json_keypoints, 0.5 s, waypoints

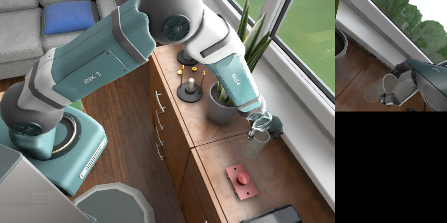R 410 -525 136, -1 0 -100, 52 -86 0, 51, tips 15 13 124, 21 79 125, 4 79 125. Base. Camera -89 -353 810, 56 20 -80, 37 -93 3
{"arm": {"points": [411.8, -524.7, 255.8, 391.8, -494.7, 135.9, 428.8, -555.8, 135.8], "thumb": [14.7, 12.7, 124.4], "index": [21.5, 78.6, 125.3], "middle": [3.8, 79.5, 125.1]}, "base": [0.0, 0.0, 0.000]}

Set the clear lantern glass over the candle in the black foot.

{"arm": {"points": [395.4, -329.3, 326.7, 392.2, -318.2, 204.0, 427.3, -361.5, 212.1], "thumb": [16.0, 26.3, 122.4], "index": [21.1, 69.2, 124.3], "middle": [3.9, 75.0, 124.2]}, "base": [0.0, -0.1, 0.000]}
